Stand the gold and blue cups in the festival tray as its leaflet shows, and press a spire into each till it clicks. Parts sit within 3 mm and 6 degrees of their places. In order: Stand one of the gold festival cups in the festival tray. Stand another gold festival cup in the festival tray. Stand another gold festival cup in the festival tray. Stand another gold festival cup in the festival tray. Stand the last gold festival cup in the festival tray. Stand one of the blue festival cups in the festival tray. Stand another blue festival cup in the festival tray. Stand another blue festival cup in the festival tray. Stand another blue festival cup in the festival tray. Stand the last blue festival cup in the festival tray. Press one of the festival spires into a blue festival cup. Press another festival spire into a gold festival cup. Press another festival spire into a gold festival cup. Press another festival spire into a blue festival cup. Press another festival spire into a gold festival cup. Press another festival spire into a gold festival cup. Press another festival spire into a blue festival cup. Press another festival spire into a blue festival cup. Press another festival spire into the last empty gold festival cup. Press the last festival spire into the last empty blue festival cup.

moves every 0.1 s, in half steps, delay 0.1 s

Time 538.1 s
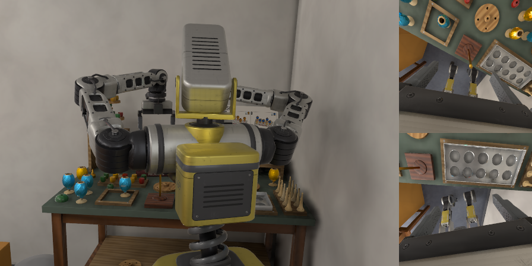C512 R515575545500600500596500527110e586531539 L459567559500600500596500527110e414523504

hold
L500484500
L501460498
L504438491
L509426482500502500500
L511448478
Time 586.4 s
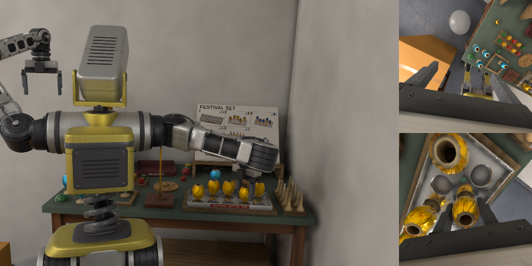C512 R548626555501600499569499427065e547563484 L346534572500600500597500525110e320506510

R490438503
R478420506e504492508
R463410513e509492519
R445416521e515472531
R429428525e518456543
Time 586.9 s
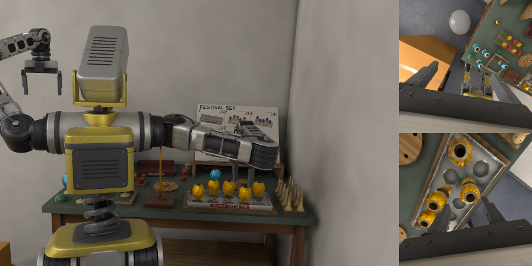C512 R542607557501600500569499427065e549559487 L346534572500600500597500525110e321506511

R417442528e519460556
R409456530e516480569
R402468529e515492581
R400476528
R398484527
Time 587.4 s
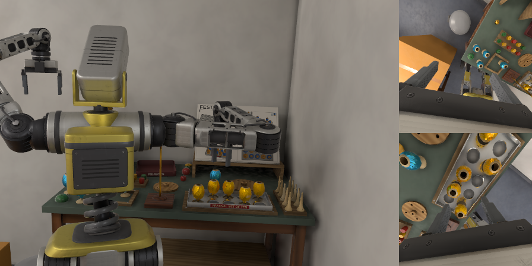C512 R517593565501600499569499427065e553553507 L346534572500600500597500525110e321506510

R397490526
R398496524
R396498523
R396500520
R394502519
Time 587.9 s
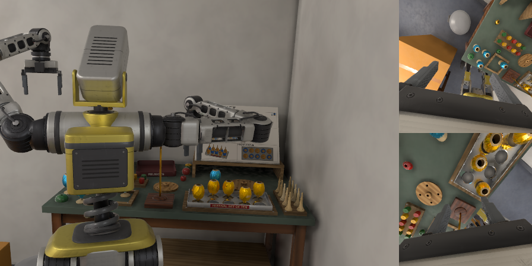C512 R488591572501600499569499427065e547551540 L346534572500600500597500525110e321506510

R394502519e440490609
R394502516e429486604
R395502512e420488595
R394504509
R393504511
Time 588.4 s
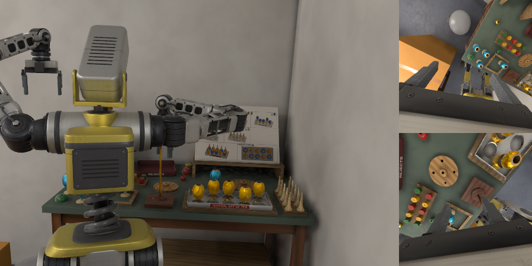C512 R459592576501600499569499427065e526548568 L346534573500600500597500525110e321506510

R394508509
R395510505
R394510502
R394510502e400496535
R394512502e397494526
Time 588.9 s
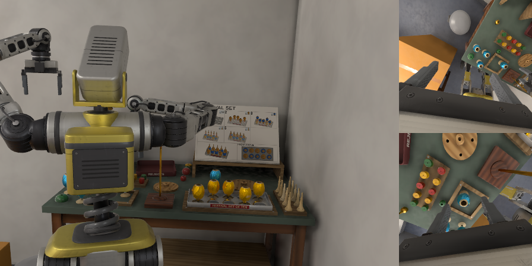C512 R429594578501600499569498427065e497548583 L346534572500600500597500525110e321506510

R394516499502498501500
R395520498
R396524496
R399530495
R408540494
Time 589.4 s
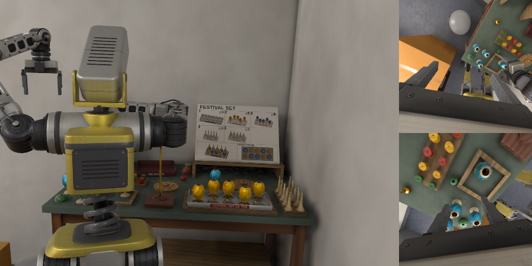C512 R400600577501600499569499428065e468550585 L346534572500600500597500525110e321506511

R420550494
R446552495
R472546497
R490526500500500503500
hold
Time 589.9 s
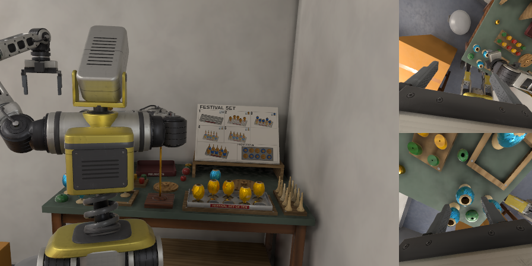C512 R384612576501600500569499428065e456556582 L346534572500600500597500525110e321506511

hold
hold
R502524501
R503550500
R503564500
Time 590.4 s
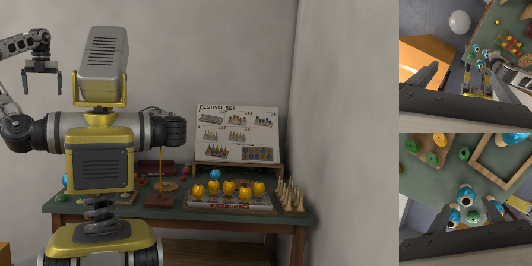C512 R385616576500600500569500428065e456558582 L346534572500600500597500525110e321506511

R500564500
R500542500
R500518500502500501478
R500506500
R500504500500500500500
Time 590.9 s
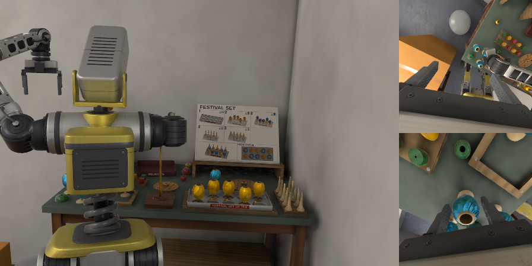C512 R385627576500600500569500428047e456563582 L346534572500600500597500525110e321506511

hold
hold
R504474501500500500495
R510442503
R527418507
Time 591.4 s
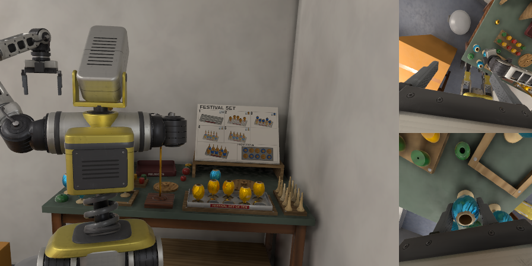C512 R385623576500600500569500428047e457562582 L346534573500600500597500525110e321506511

R543412512
R564422517
R582438520
R595456520
R601472517
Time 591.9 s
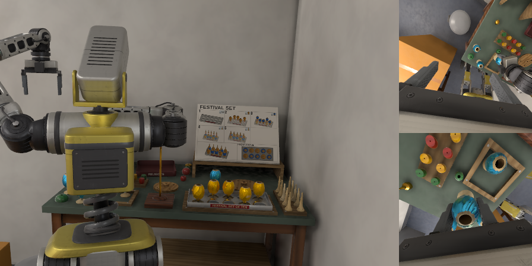C512 R405602581499600500569501428047e477550586 L346534572500600500597500525110e321506511

R603484516
R605492512
R607498509
R607500506
R605500502
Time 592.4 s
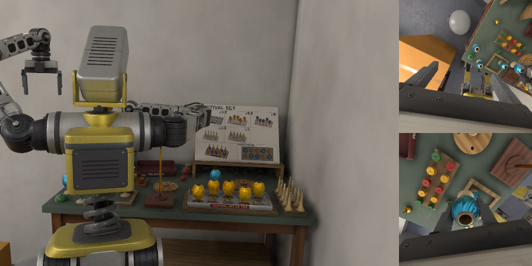C512 R434600584499600500569501428047e506550580 L346534573500600500597500525110e321506511

R606500498
R606500494e598496438
R606500491
R605500488
R606502484
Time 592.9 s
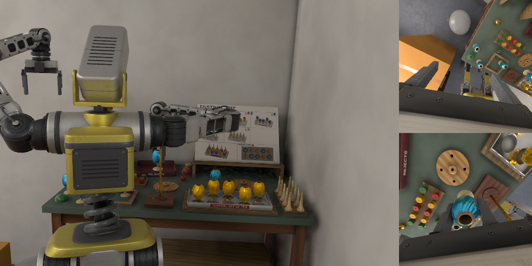C512 R464600582499600500569501428047e533551562 L346534572500600500597500525110e321506510

R604506480
R604512477
R601522475
R595534473
R583550474
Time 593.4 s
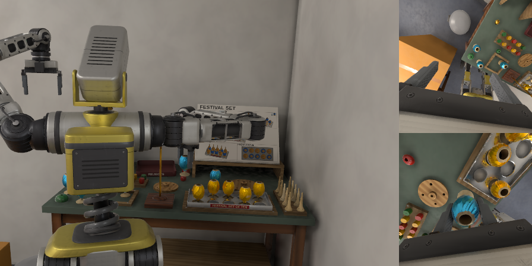C512 R492605575499600500569501428047e550552532 L346534572500600500597500525110e321506511

R565562478
R539560487
R518548493e504504488
R506528499
hold
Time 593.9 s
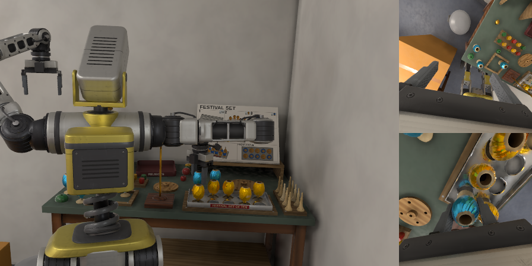C512 R502619572500600500569500428047e552551521 L346534573500600500597500525110e321506511

hold
hold
R498514499
R498530499
R500534500
R500528500
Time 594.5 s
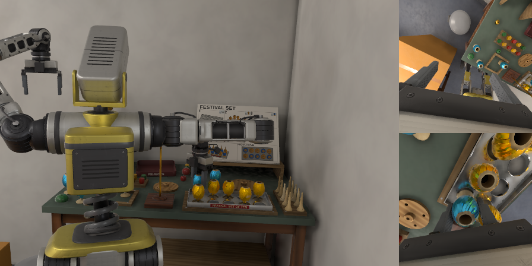C512 R502622572500600500569500428047e552551522 L346534572500600500597500525110e321506510

R500516500
hold
R500500500
hold
R500500500500500500518
R500498500
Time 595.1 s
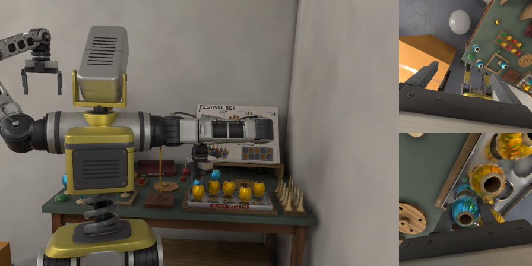C512 R502626572500600500569500428047e552551523 L346534572500600500597500525110e321506511

R500492500
R499468502
R493440502
R481418506
R466412510
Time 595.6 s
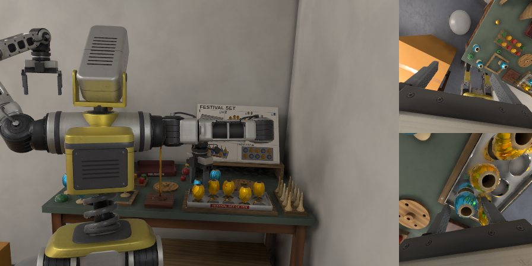C512 R501617572500600500569500427065e552551523 L346534572500600500597500525110e321506511

R440430518
R415456525
R401480527
R395494525e445500619
R393500521e433496612
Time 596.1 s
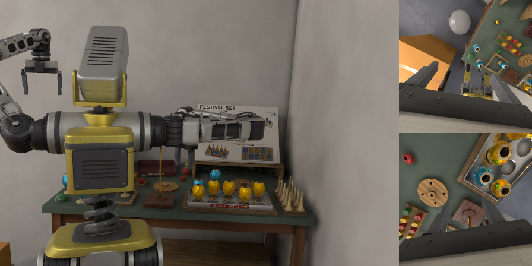C512 R480603578500600500569500428065e542552549 L346534573500600500597500525110e320506510

R393502521e424498603
R393502518e419500594
R393500514e410500583
R393500511e404500573
R393502511e399500563
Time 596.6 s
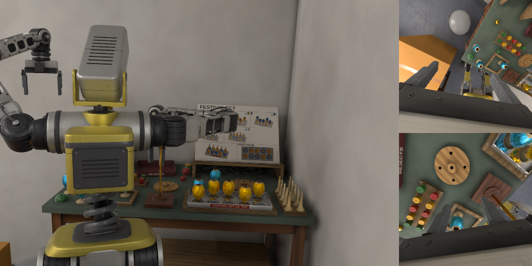C512 R450603583500600500569500427065e518552574 L346534573500600500597500525110e320506510

R392502508e396498550
R392502502
R391502500
R392504498
R392506495
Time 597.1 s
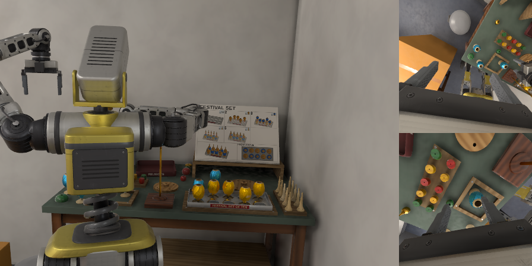C512 R420604584500600500569500427065e489552585 L346534572500600500597500525110e321506511

R392506492
R393506491
R394508489
R395510485
R394512482
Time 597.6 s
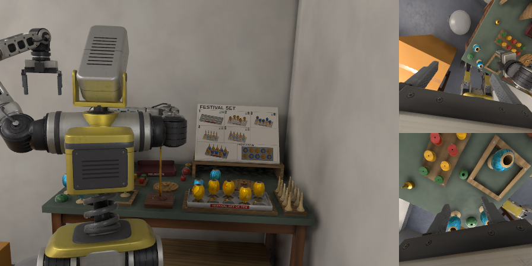C512 R390606581500600500569500427065e459553583 L346534572500600500597500525110e321506511

R400516481
R409520483
R431524486
R457526491
R480518497
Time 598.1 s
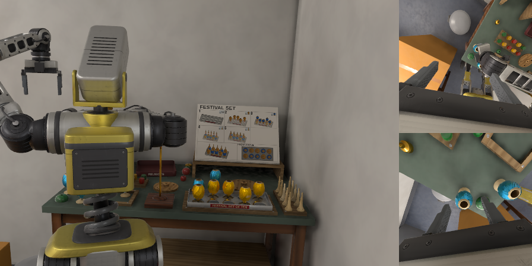C512 R366611576500600500569500427065e438555574 L345534572500600500597500525110e321506511

hold
hold
hold
R503524500
R504550498
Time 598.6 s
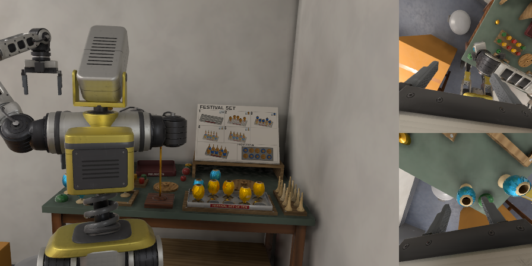C512 R365614576500600500569500428065e437557573 L346534572500600500597500525110e321506511

R503564500
R502562501
R500542500
R500518500500500500478
R500506500
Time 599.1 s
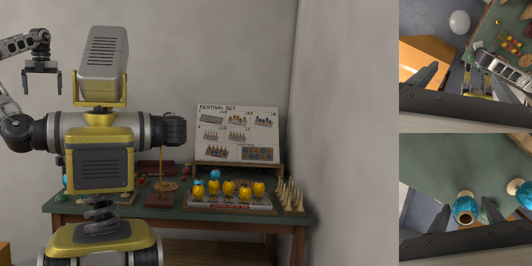C512 R365627576500600500569500427054e437563572 L346534572500600500597500525110e321506511

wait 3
R500504500500500500495
hold
hold
R503470500
R510434500
R522410501
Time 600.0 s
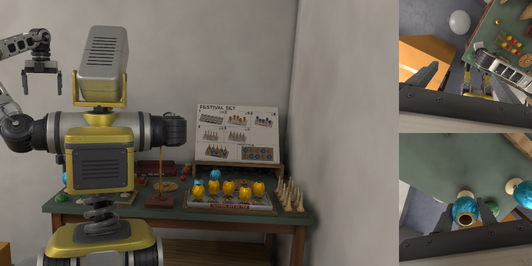C512 R366620576500600500569500428047e438560574 L345534573500600500597500525110e321506511

R536402504
R552406506
R567416507
R580430506
R590440506
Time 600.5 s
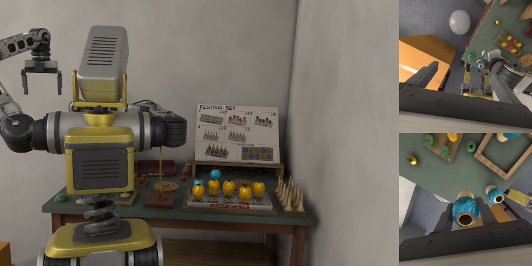C512 R382596577499600501569501428047e454548582 L346534572500600500597500525110e321506511

R598450505
R602460503
R605470502
R607478499
R608482498
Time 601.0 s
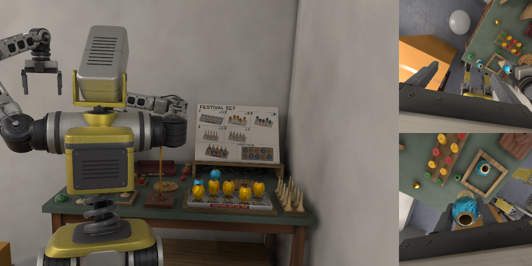C512 R410586578499600501569501428047e481544585 L346534573500600500597500525110e321506510

R610486496
R609490493
R609494490
R608498488
R609500486
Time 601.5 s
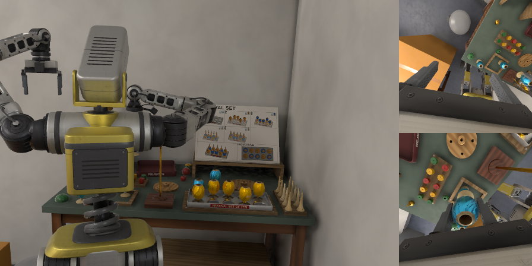C512 R440583576499600501569501427047e510545578 L346534573500600500597500525110e321506511

R611502484
R609502483
R607500479
R607502476
R608506475
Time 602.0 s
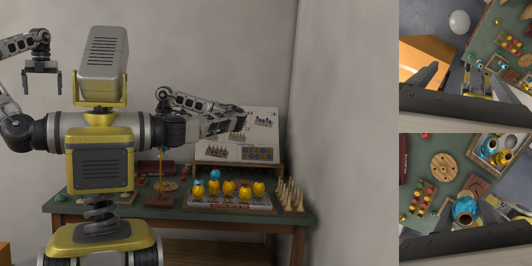C512 R470583571499600501569501427047e538549556 L346534573500600500597500525110e321506511

R606508474
R603514471
R601524470
R597534469e526512360 Le500500500
R592546469e511512367
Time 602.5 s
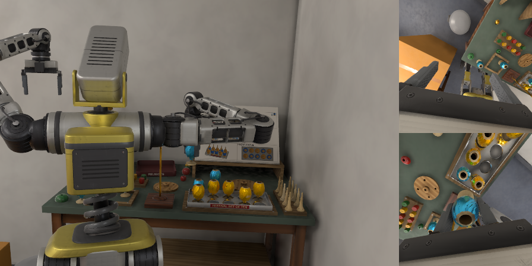C512 R499589563499600500569500427047e552551518 L346534572500600500597500525110e321506511

R583562472e500508378
R571574475e491500397
R553584479501500498500e489496427
R535590486e491492458
R520580493e495494486
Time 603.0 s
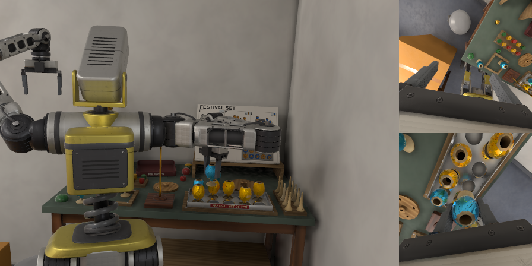C512 R516610556500600500569500427047e551551493 L346534572500600500597500525110e321506511

R510560497e499498502
R503532500
hold
hold
hold
R500514500
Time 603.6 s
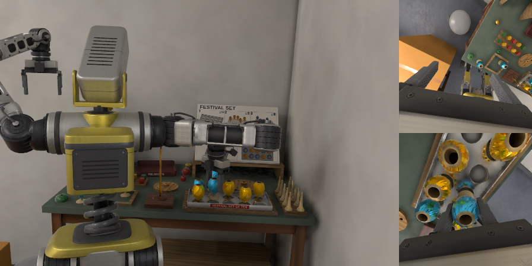C512 R517619556500600501569500428047e551551493 L346534572500600500597500525110e321506511

R500530500
R500534500
R500528500
R500516500
hold
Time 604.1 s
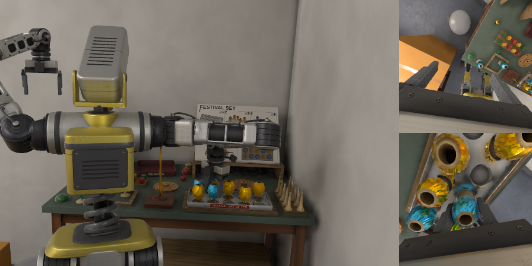C512 R517626556500600500569500428047e551550496 L346534573500600500597500525110e321506511

hold
hold
Re500512497
Re501518496
Re499524494
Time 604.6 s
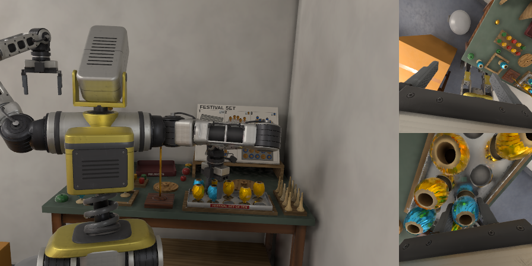C512 R517626556500600501569500427047e551552495 L346534572500600500597500525110e321506511

R500500500500500500518e496524495
Re498522493
R500496500
R498472499
R498442499e495506489
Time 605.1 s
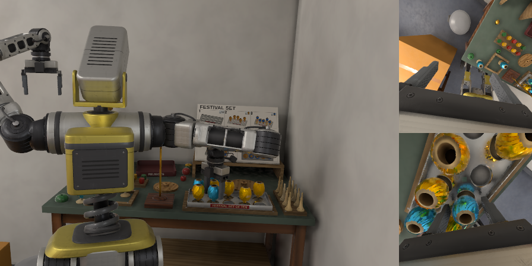C512 R517623556500600501569500427065e551556493 L346534573500600500597500525110e321506511

R493420500e498508493
R487404501e501506506
R482398501500502497500e507504520
R474400501500504497500e509494542
R463406500500504497500
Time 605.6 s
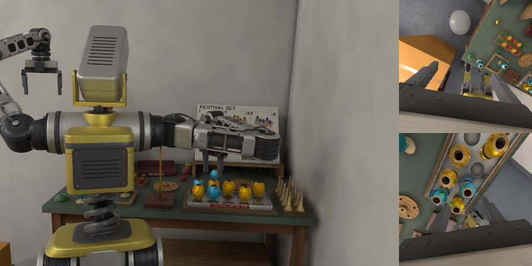C512 R513598556501600501568500426065e551557496 L346534572500600500597500525110e321506511

R451408499501506498500
R438416499502508497500
R428428500501508496500
R440452501501506496500
R464478501
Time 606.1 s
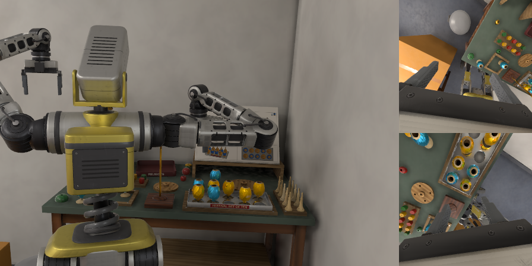C512 R497577556505600503563499422065e552552522 L345534573500600500597500525110e321506511

R483492500500502500500
R487496501
R486494502500502500500
R486494502
R487494501500502500500
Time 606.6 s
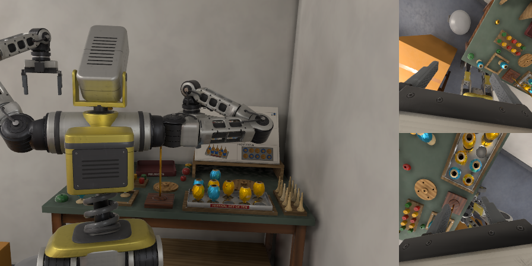C512 R493575556506600503562499421065e551550529 L346534573500600500597500525110e321506511

R486496499
R484496501
R484496501
R488494499500502500500
R488494499501502498500
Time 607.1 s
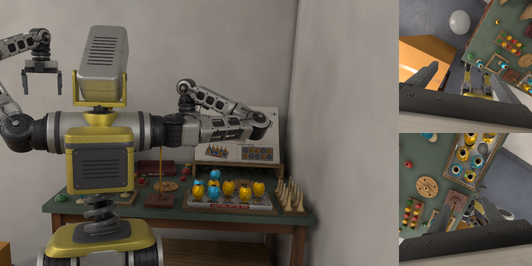C512 R489574556506600503561499421065e549549534 L346534573500600500597500525110e321506511

R488494499501502498500e490492520
R487496501e496480509 Le500498497
R480496500501502498500e492472514
R447492498502506497500e470434545
R410486498503512492500
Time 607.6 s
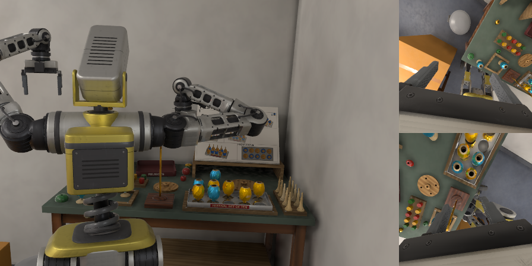C512 R483573556508600504559499419065e545542542 L346534572500600500597500525110e321506510

R394490499504514491500
R394498499504512495500
R397500499502512497500e390416568
R395500498504512495500e380424558
R394502496504512495500e374438547
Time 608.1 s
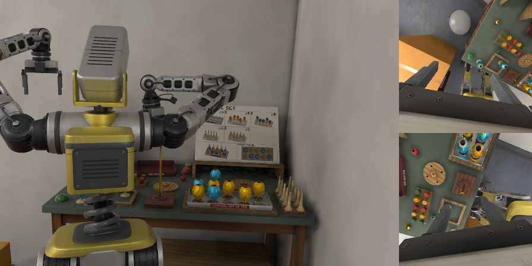C512 R457571556515599506549497413065e524519560 L346534573500600500597500525110e321506510

R392504498504512495500e374452537
R394508499504510495500e374464527
R395510498502510497500
R395514498502512497500
R395522498504512495500
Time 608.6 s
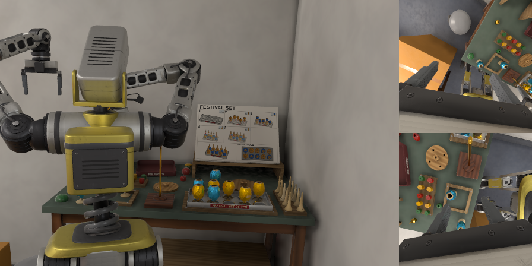C512 R429573555522597507539498408065e488506569 L346534572500600500597500525110e321506510

R397530499504510495500
R401536497502510497500e387516492
R405544497502510497500e394528489
R411556497502508497500e400546494
R422570498502508497500e411556497
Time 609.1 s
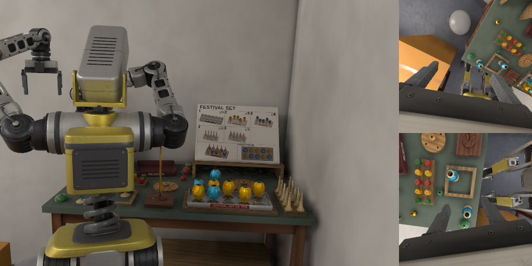C512 R400585555530595508528500404065e451512568 L346534572500600500597500525110e321506510

R434580496501508498500e423558493
R450588498500504500500e438558494
R464590498500502500500e451556496
R480580497
R490562497e482544507
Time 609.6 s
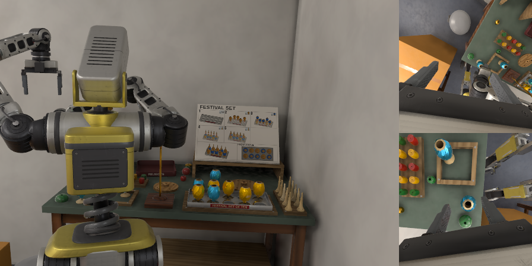C512 R388607555532594508523500403065e434527566 L346534573500600500597500525110e321506510

R497534498e494530508
R498510499
hold
hold
R501524498
